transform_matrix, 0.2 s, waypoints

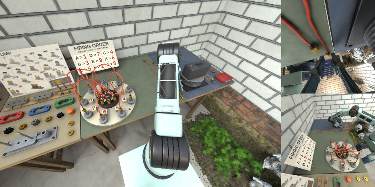R 355 -351 40, -79 0 -61, -1 -100 1, 24. Base. Camera -8 105 588, 60 -25 -76, -38 -92 0
matrix: 0.607 -0.006 -0.795 0.355 -0.009 -1.000 0.000 -0.351 -0.795 0.007 -0.607 0.040; gripper: 0.024
base: 0.000 0.000 0.000

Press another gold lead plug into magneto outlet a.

matrix: 0.608 -0.005 -0.794 0.341 -0.010 -1.000 -0.001 -0.351 -0.794 0.008 -0.608 0.031
